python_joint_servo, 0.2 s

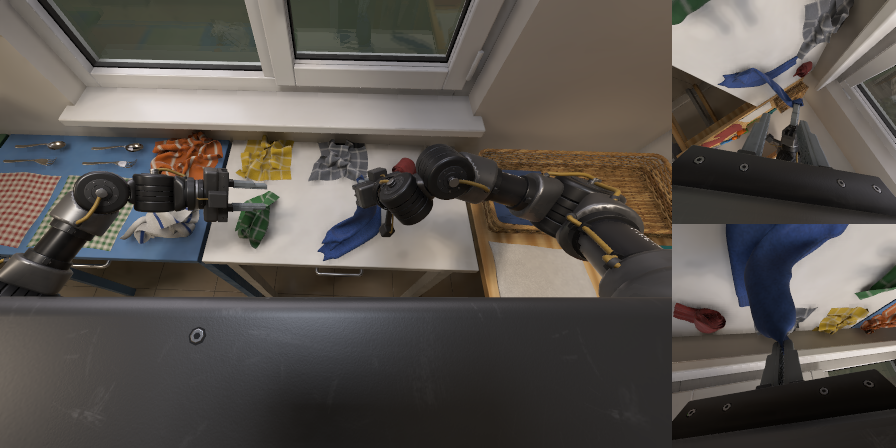R joints 49 27 -74 118 -58 -69 120, 503 -73 965, 65 26 -72, -36 93 1, 4. L joints 15 45 -23 108 -57 9 -13, 449 177 990, 21 -89 -41, 70 -16 70, 38. Torso joints 865. Base. Head 0 64. Camera 112 0 1539, 43 0 -90, 0 -100 0
right.servo_j([0.856, 0.478, -1.290, 2.068, -1.006, -1.212, 2.098])
right.gripper.move(0.004)
left.servo_j([0.266, 0.791, -0.409, 1.894, -0.992, 0.154, -0.221])
left.gripper.move(0.038)
torso.move(0.865)
base.move(0.000, 0.000, 0.000)
head.move(0.001, 1.121)

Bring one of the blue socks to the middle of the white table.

right.servo_j([0.846, 0.431, -1.246, 1.919, -1.113, -1.177, 2.203])
left.servo_j([0.268, 0.792, -0.409, 1.895, -0.993, 0.154, -0.219])
torso.move(0.864)
